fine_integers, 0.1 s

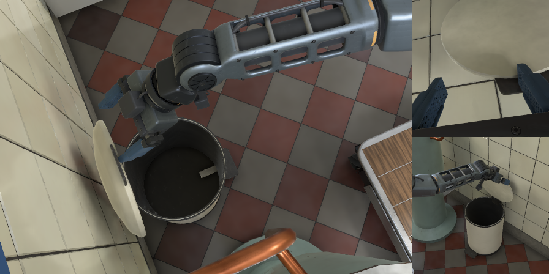R 937 -458 601, 70 -1 -71, 1 100 0, 94. Camera 867 -232 1309, -9 -21 -97, -92 40 0
93735,-45778,60125,200,23601,-15,9400

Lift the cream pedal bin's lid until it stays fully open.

97287,-45831,60595,225,23580,-90,9400
